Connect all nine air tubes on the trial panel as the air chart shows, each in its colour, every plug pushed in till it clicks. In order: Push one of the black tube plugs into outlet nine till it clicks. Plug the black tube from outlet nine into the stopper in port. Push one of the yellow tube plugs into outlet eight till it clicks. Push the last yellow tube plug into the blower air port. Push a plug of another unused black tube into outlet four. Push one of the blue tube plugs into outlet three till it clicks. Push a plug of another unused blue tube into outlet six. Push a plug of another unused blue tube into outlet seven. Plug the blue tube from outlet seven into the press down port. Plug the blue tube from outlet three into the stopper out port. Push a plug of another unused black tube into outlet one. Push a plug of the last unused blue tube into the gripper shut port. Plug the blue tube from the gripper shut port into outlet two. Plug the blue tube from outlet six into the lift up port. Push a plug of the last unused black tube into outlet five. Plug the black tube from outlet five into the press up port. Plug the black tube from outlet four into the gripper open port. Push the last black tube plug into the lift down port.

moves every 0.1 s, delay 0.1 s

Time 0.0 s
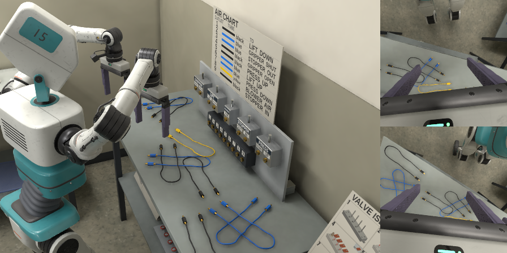C531 R470698579499600500426499567128e451651509 L429706648500600500426500568128e361651679

hold
B503500495
B509500483
B518499468
L502501500 B527499453
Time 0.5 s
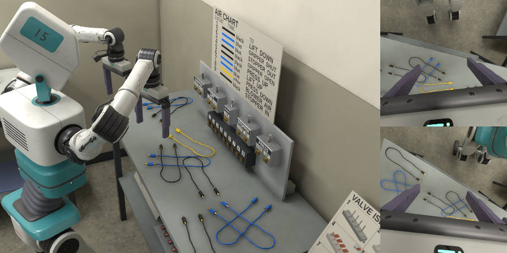C531 R471698577500600500429500570128e450651508 L432706647500600500429500570128e364651681

R502501499 B534499442
B537498434
B539497432
B538497434
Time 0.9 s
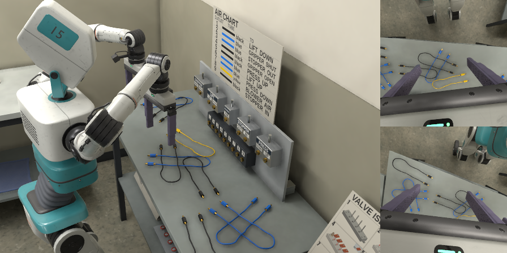C531 R479698566500600500442499582128e446651503 L454706643500600500443500582128e391651688

R500500500 B534498440
B528499449
B520499462
B512500478
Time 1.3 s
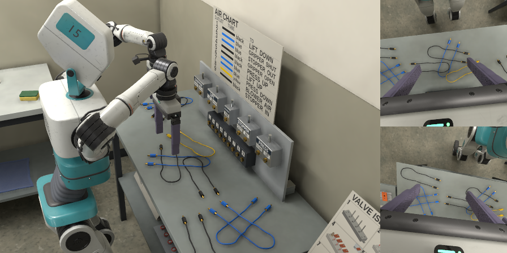C531 R485698556499600501457499590128e441651499 L473706636500600500458500591128e421651690

hold
R499499502 L499499501
hold
hold
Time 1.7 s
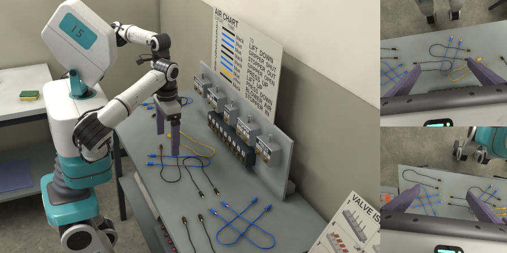C531 R485698555500600500460499591128e440651498 L475706635500600500460500592128e427651690

R501501499
hold
hold
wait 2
R500500499501502500500
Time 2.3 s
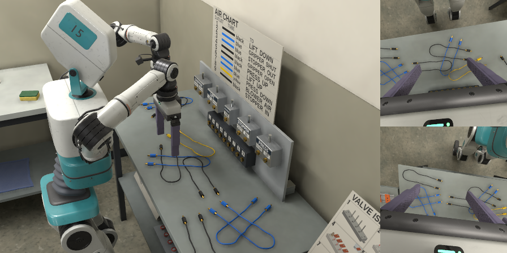C531 R485698554500600500460499591128e440651498 L476706635500600500460500592128e427651690

R501500498502504500500
R501501497503507500500
R502501496503509500500
R502501496504512501500
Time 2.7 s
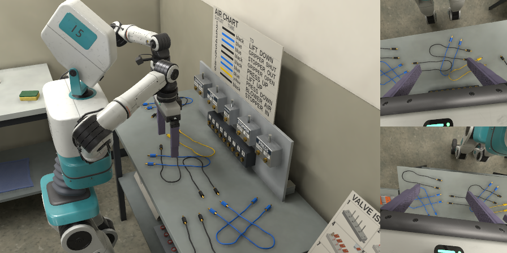C531 R486698554500600503465497594128e439652497 L476706635500600500460500592128e427651690

R502501495506514501500
R502502494507516502500
R503503494507518502500
R504504494508520503500
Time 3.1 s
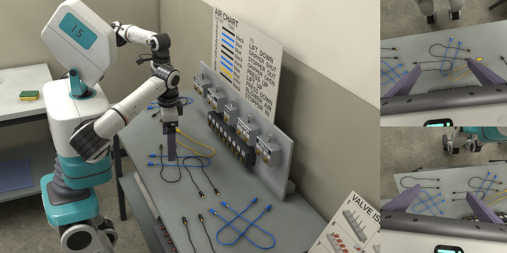C531 R487699551499599512486488598128e438656493 L476706635500600500460500592128e427651690

R504504495509521504500e498519487
R504505495509522506500e500521487
R505506495510523507500e500522488
R505507497510524509500e500523488
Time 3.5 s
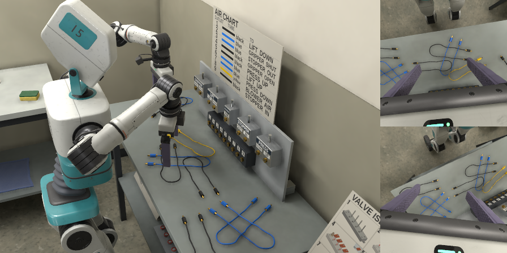C531 R488701549498597525518475595128e437664487 L476706635500600500460500592128e427651690

R506509499510525511500e503524489
R507510501510526512500e505526490
R508511503510526514500e507528491
R509513505510525516500e511526494
